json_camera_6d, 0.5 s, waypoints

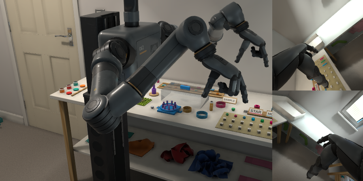R 263 20 871, 3 93 38, 87 16 -47, 71, tips 17 -13 122, 29 105 124, 6 44 75, -13 40 67. L 484 -121 1218, 3 93 38, -87 -16 47, 71, tips 17 13 122, 29 -105 124, 6 -44 75, -13 -40 67. Base. Camera 725, -3 -93 -38
{"right": {"position": [0.263, 0.020, 0.871], "rotation": [0.491, -0.345, 0.800, 0.871, 0.158, -0.466], "gripper": 0.071, "thumb": [0.017, -0.013, 0.122], "index": [0.029, 0.105, 0.124], "middle": [0.006, 0.044, 0.075], "ring": [-0.013, 0.040, 0.067]}, "left": {"position": [0.484, -0.121, 1.218], "rotation": [-0.491, 0.344, -0.800, -0.871, -0.158, 0.466], "gripper": 0.071, "thumb": [0.017, 0.013, 0.122], "index": [0.029, -0.105, 0.124], "middle": [0.006, -0.044, 0.075], "ring": [-0.013, -0.040, 0.067]}, "base": [0.000, 0.000, 0.000]}

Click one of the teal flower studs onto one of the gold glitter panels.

{"right": {"position": [0.263, 0.020, 0.871], "rotation": [0.491, -0.344, 0.800, 0.870, 0.158, -0.466], "gripper": 0.071, "thumb": [0.017, -0.013, 0.122], "index": [0.029, 0.106, 0.124], "middle": [0.006, 0.044, 0.076], "ring": [-0.013, 0.040, 0.067]}, "left": {"position": [0.484, -0.121, 1.220], "rotation": [-0.491, 0.344, -0.801, -0.871, -0.158, 0.466], "gripper": 0.071, "thumb": [0.017, 0.013, 0.122], "index": [0.029, -0.105, 0.123], "middle": [0.006, -0.044, 0.076], "ring": [-0.013, -0.040, 0.067]}, "base": [-0.003, 0.000, 0.180]}
